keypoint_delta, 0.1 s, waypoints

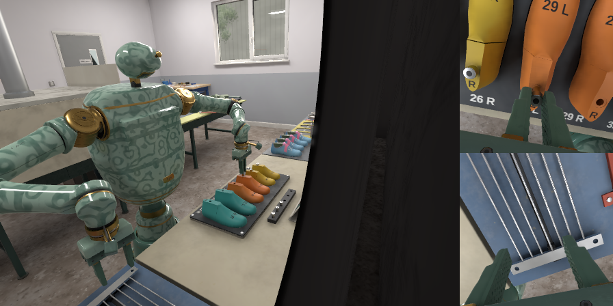R -316 483 455, 0 100 0, -65 0 -76, 60. L 33 519 1068, 0 100 0, -53 0 -85, 13. Base. Camera 625, -2 37 93, 100 6 0

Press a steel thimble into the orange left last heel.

R500500501500500498500500498 L500508500507501510493501489 B500500500
